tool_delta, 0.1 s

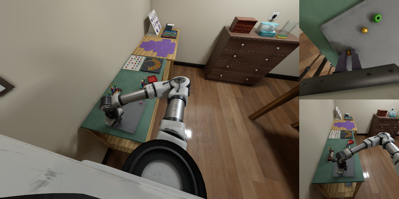R -210 627 289, 0 100 0, 50 0 87, 13. Base. Camera 650, 0 79 62, 100 0 0

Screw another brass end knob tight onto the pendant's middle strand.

R501508473500500495497 B500500500
